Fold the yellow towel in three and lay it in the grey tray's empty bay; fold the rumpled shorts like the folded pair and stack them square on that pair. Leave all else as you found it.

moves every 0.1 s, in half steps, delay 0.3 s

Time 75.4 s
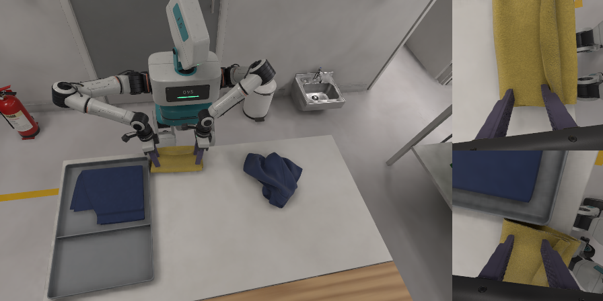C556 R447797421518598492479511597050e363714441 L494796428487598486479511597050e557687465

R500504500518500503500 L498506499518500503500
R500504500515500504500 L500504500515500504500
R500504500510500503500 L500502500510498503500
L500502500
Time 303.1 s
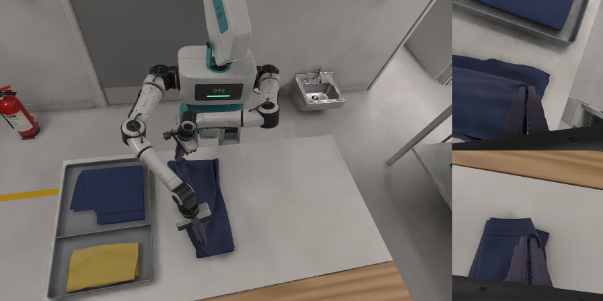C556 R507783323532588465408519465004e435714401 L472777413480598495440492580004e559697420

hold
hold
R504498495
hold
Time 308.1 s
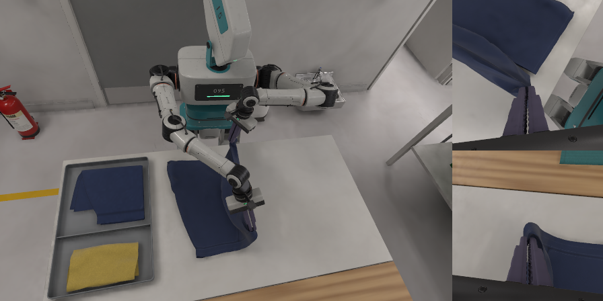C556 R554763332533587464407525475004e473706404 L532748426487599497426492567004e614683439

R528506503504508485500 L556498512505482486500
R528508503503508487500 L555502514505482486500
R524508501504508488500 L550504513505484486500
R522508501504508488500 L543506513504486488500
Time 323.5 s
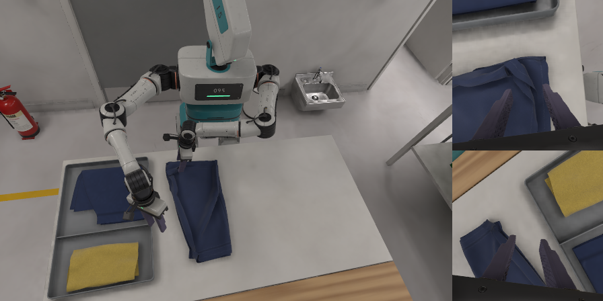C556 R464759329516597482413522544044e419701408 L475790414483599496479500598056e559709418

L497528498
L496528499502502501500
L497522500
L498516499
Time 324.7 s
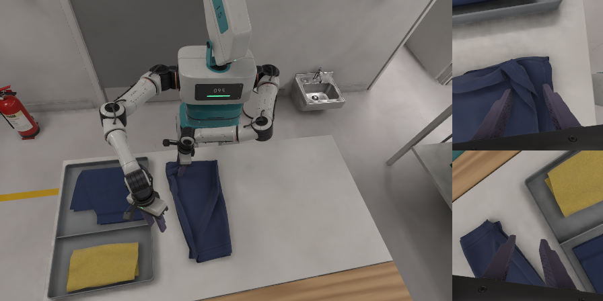C556 R464759329516597482413522544044e419701408 L473799414482598497479500598056e558714418

L498500503500500500493
L499500504
L499500504500500500490
L500500503500500500490
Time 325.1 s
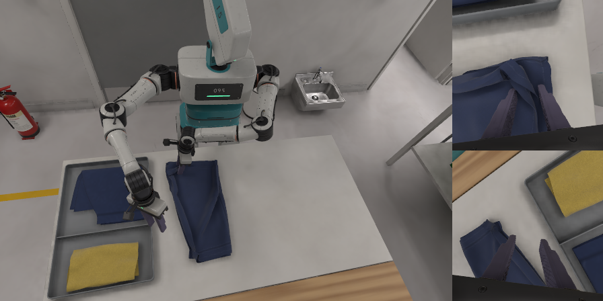C556 R464759329516597482413522544044e419701408 L473799414482598497479500598033e558714418

L499500504500500500494
hold
L499500504500500500492
L499500504
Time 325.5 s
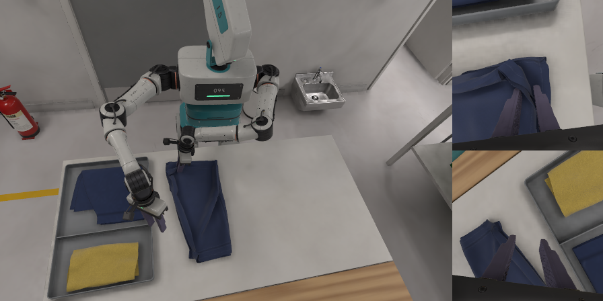C556 R464759329516597482413522544044e419701408 L473799415482598497479500598017e558714418

L499500504500500500493
L499500504
L499500504
L498500503
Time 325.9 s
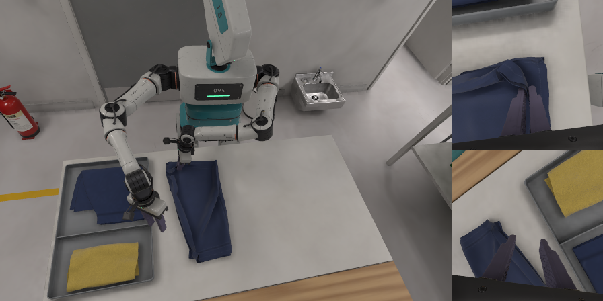C556 R464759329516597482413522544044e419701408 L473798416482598496479500598003e558714418

Le494494501
hold
hold
hold
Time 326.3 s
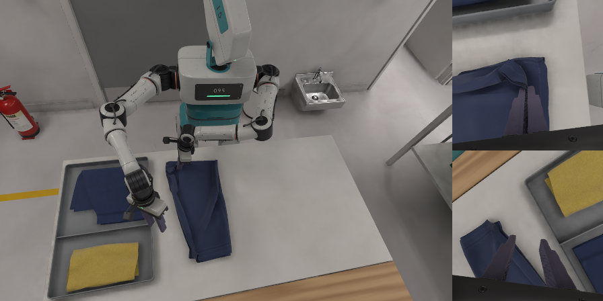C556 R464759329516597482413522544044e419701408 L473798416483598496479500598003e557713418

hold
hold
L500496500
L500490500
L500480500
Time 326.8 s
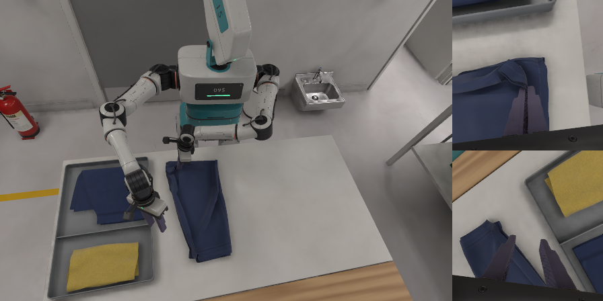C556 R464759329516597482413522544044e419701408 L473798416483598496479500598003e557713418

L500470500
L497462500
L497458500
L493458502500498503500
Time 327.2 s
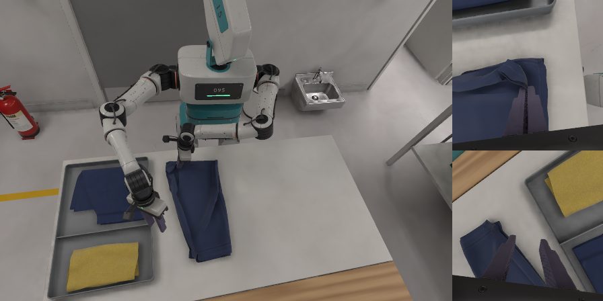C556 R464759329516597482413522544044e419701408 L473794416482598496479500598003e558711418

L492460504498498509500
L490462507499500512500
L489468512499500512500
L490478510498500509500
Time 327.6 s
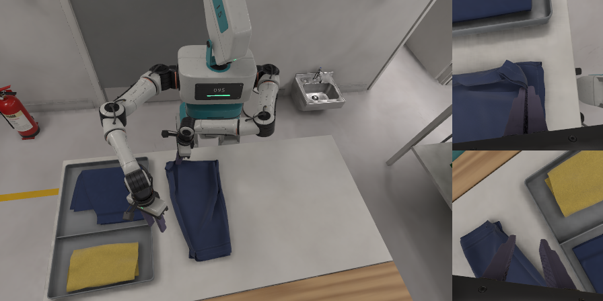C556 R464759329516597482413522544044e419701408 L472785417480598496478500598003e559706418

L492486507
hold
hold
hold
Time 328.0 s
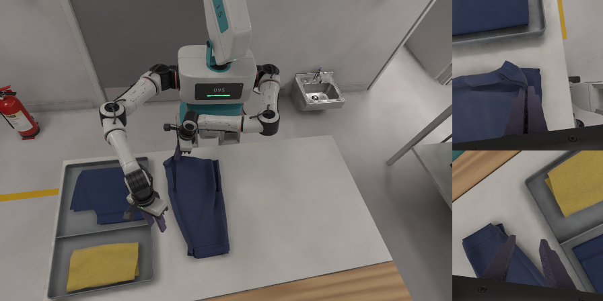C556 R464759329516597482413522544044e419701408 L470780418474596494479500598003e562704418

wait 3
L500500500499500502500
hold
L502502501
L499506504
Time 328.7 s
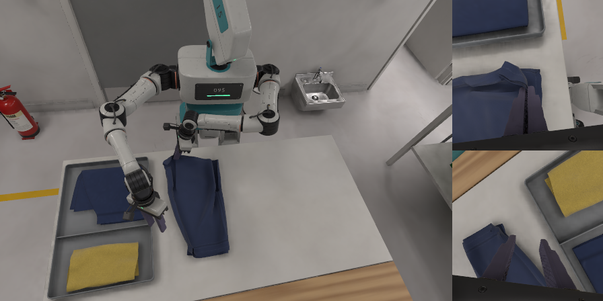C556 R464759329516597482413522544044e419701408 L469780419473596494479500598003e562704418

L496514505
L494522508
L493530510
L492536511
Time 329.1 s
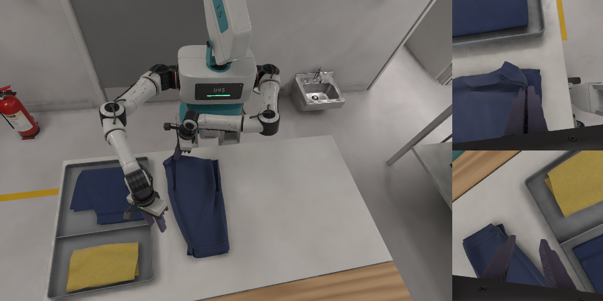C556 R464759329516597482413522544044e419701408 L469781419473596494479500598003e561705418

L492540511
L493540512500502500500
L494538511500502497500
L496534509501500496500
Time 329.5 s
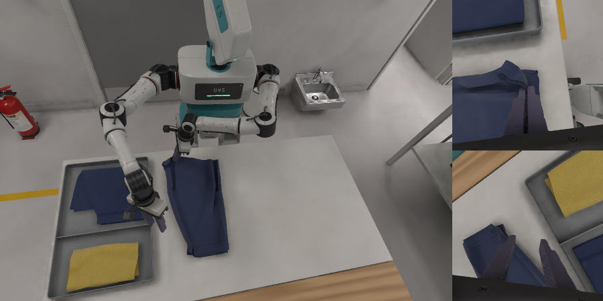C556 R464759329516597482413522544044e419701408 L468788421473596494479500598003e559708418

L495528506
L498518503
L499510502
hold
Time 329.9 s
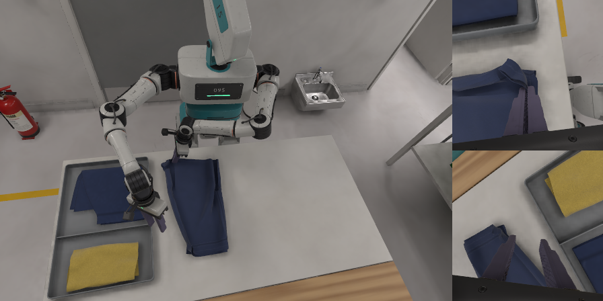C556 R464759329516597482413522544044e419701408 L467796423475597495479500598003e556712418

hold
hold
L500500500501500498517
hold
L500502500500500500500
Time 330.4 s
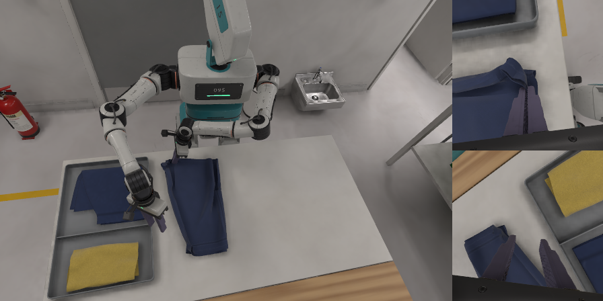C556 R464759329516597482413522544044e419701408 L466798423475597495479500598003e555713418

hold
L500500500
hold
L500500500500500500520
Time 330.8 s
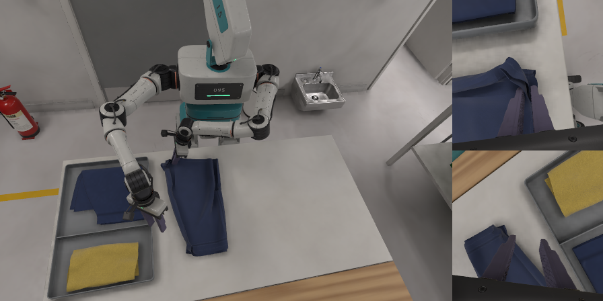C556 R464759329516597482413522544044e419701408 L466798424476597495479500598020e555713418

hold
hold
hold
hold
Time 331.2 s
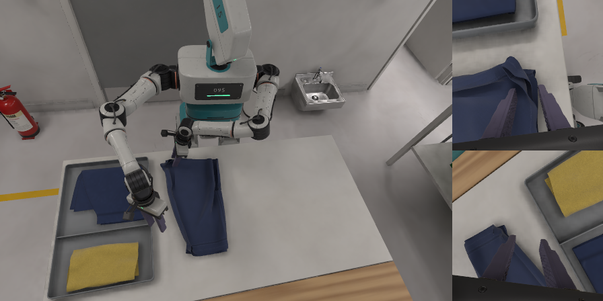C556 R464759329516597482413522544044e419701408 L466798424476597495479500598040e555713418

hold
L498498506
L496496515
L496488525
L493474535
L499454532
L509436514
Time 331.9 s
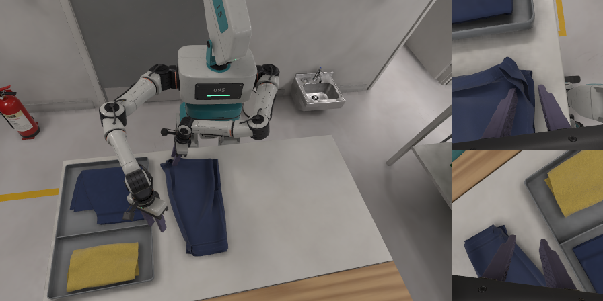C556 R464759329516597482413522544044e419701408 L466797427476597495479500598040e554712419

L517432498500500500503
L523444493501500498500
L530456490502500494506
L535462484502500494500
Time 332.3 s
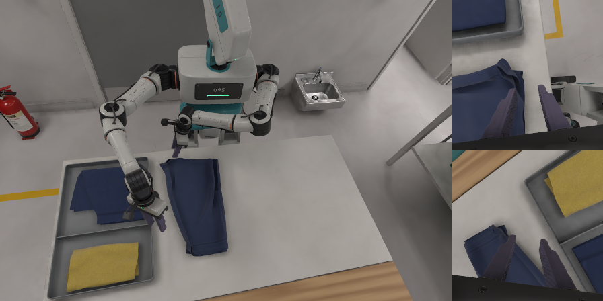C556 R464759329516597482413522544044e419701408 L467784430476597494479500598040e556705419

L541464479502500494510
L549466475
L555470471501500496503
L560472468502500494500
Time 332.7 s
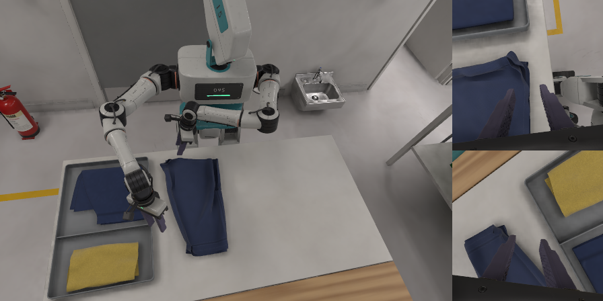C556 R464759329516597482413522544044e419701408 L475775427479598496479500598050e562701418

L566476463502500494504
L571482456500500493500
L573488457500500493500
L569490459
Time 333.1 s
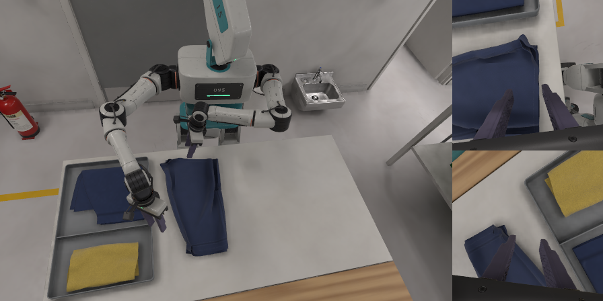C556 R464759329516597482413522544044e419701408 L488769420482598496479500598057e575698419

L557494468501500496503
L539498479
L520500487
L508502493
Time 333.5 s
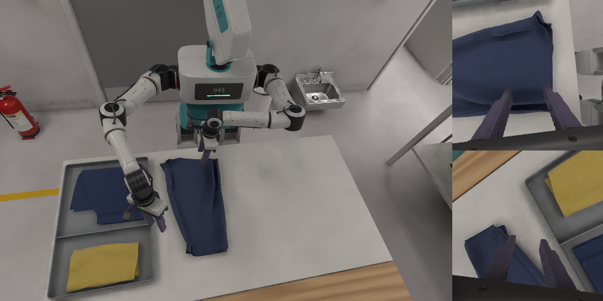C556 R464759329516597482413522544044e419701408 L502767412486599497479500598060e587698420

hold
L500500500
hold
R503502502502502501503 L494502498500500500503
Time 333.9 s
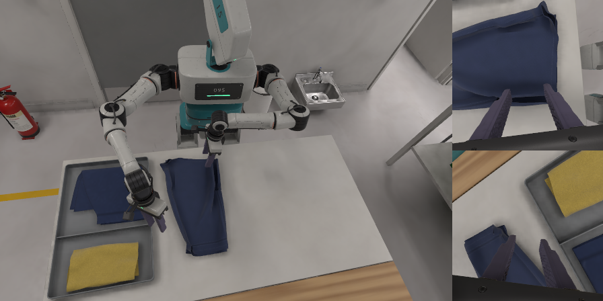C556 R464759329516597482413522544044e419701408 L505767410487599497479500598060e589698421

R508504506502504501500 L488504493
R516510512505510504512 L474510488500500503508
R523516520509516504500 L457518480499500504500
R533524525511522506523 L448526473498500506507
R540532530512526507500 L440530470498500509500
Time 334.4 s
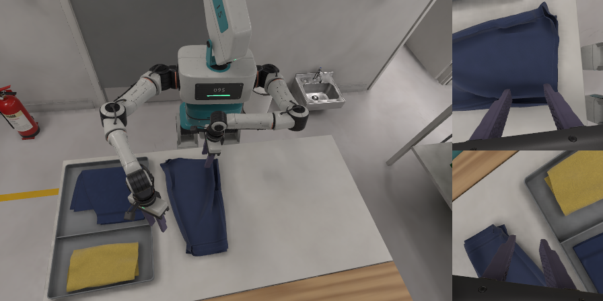C556 R465760330514597482414521547044e420700407 L503767409486599497479500598063e586699420

R540538533515528507512 L437532470498498509508
R540544533515528507500e540502488 L441534472498498509500
R537546531514528508511e540506488 L447536477497500508507e463522499
R537544531514530508500 L453536482497500508500e471522498
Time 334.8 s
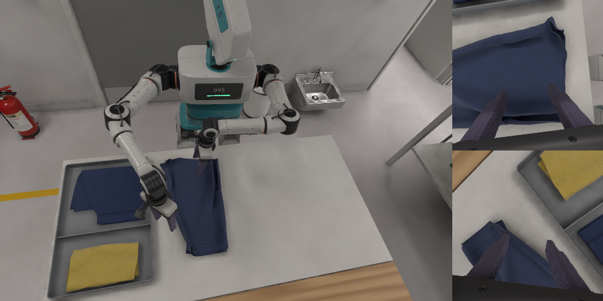C556 R472766336507599489423512562077e426701405 L492773403482598497479499598083e576704418

R537550531512530504500 L457536487497500508500e471524498
R539556528506528502500 L462538491e470522500
R538560526500526500500 L468538493
R535564524498526499500 L472538494
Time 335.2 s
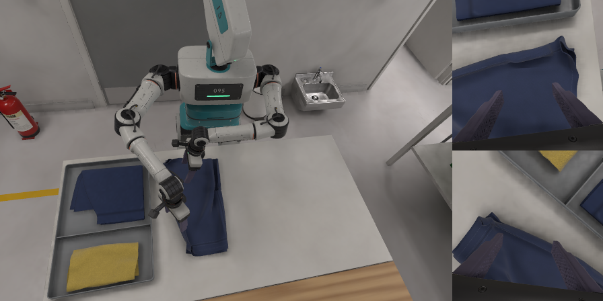C556 R481776343500600499439501579090e435704402 L480781398476597495479500598090e568709417

R524564518500524500500 L480542497
R512558507500516500500 L487546497
R506546502 L497542498
R500530500501502498500 L498530499
